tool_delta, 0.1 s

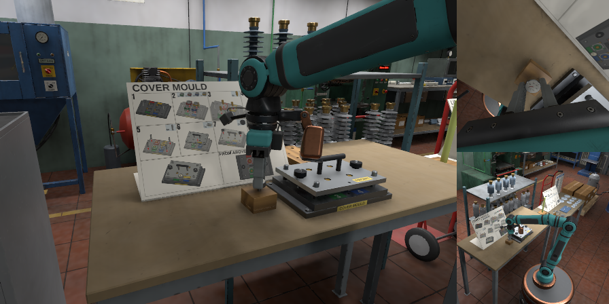R 73 250 594, 0 100 0, 24 0 97, 29. Base. Camera 315, 0 30 95, 100 -1 0

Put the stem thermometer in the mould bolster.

R500500478500500500492
